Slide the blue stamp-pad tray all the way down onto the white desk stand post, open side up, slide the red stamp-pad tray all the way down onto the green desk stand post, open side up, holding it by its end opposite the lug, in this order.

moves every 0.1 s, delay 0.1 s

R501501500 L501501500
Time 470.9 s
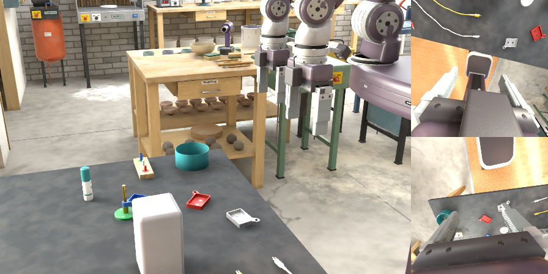C522 R543590545501600500535500406094e578474550 L549583469500600500466500594094e600478467

B505499504
B516496514
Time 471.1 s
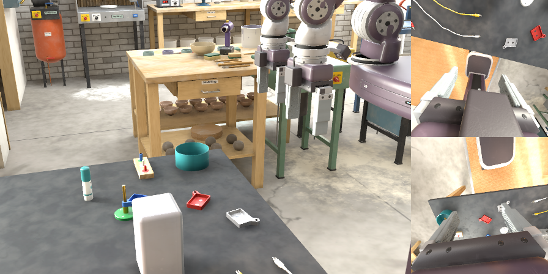C522 R543591545501600500535500406094e578474550 L549583469500600500466500594094e600478467

R499501499 B530492525
B542489534
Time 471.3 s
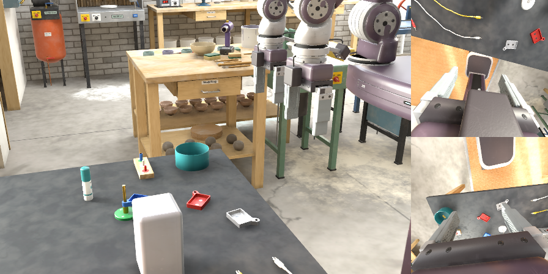C522 R539590542500600500537500407094e574474548 L548582466500600500463500593094e598478466

B548488540
B547488540
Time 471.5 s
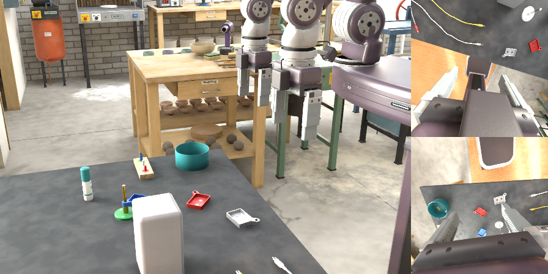C522 R527590535500600500543500410094e563474544 L539583459500600500458500591094e591479463

B541489534
B530492525
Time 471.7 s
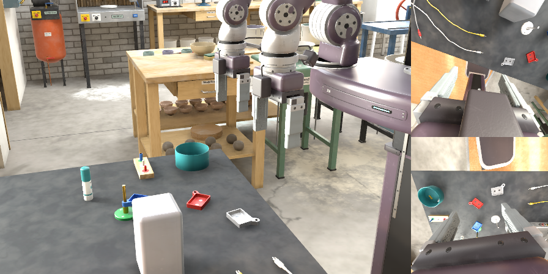C522 R513591526501600500548500412094e550474538 L530584452501600500453500588094e583478459

B515496513
hold
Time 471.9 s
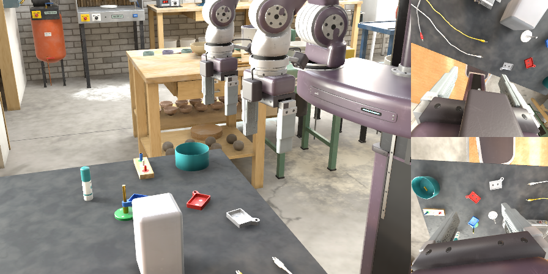C522 R507591522501600500551500414094e542473534 L527583448501600500450500586094e579478456

hold
L502500500
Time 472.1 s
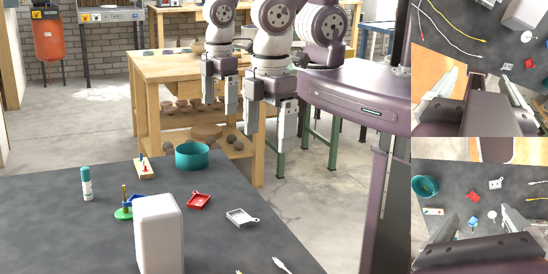C522 R508590522500600500551500414094e542473533 L528583448500600500450500586094e578478456

hold
hold
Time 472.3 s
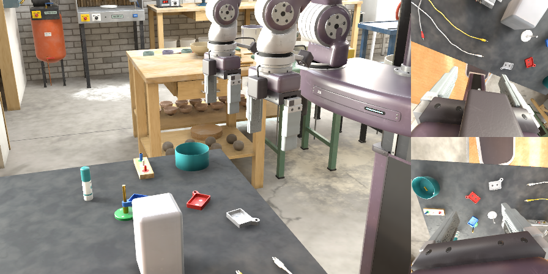C522 R509590522500600500551500414094e541473533 L529582448500600500450500586094e578478456

hold
hold
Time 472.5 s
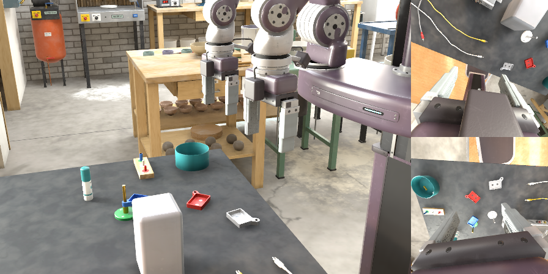C522 R508591522501600500551500414094e541474533 L527583448501600500450500586094e578478455

hold
R496507499500493500480
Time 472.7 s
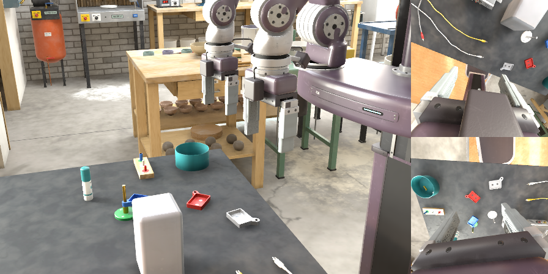C522 R508590522501600500551500414094e541474533 L528583448501600500450500586094e578478455

R488515498500485500500
R484521497501480500500
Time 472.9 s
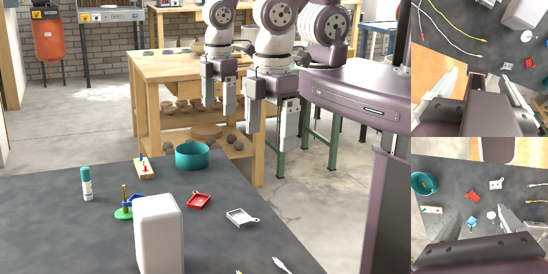C522 R507592521501600500558500418074e539474532 L528583448500600500450500586094e578478456

R482524496501477500500
R481525496500474501500
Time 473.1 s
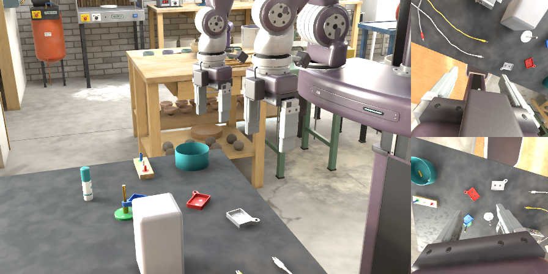C522 R502597521501600501570500429074e534478531 L528583448500600500450500586094e578478455

R481524497500471501500
R481523497501469501500
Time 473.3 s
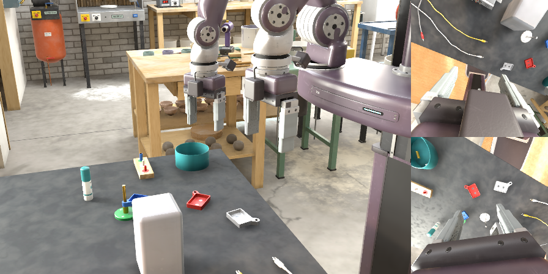C522 R498603520501600501583500445074e528482529 L528583448500600500450500586094e578478455

R481524497501467502500
R481525496500466502500
